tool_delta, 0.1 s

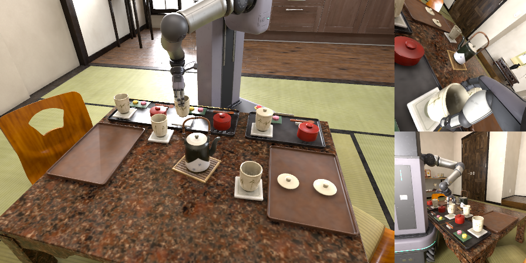R -86 545 1008, 1 100 0, 1 0 -100, 63, tips 13 1 105, 20 77 105, 5 77 106, -9 36 47. Base. Camera 996, -2 58 81, 100 3 0

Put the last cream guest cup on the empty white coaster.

R502501501500500500485t500511501i500494500m500495500r500500500 B500500500
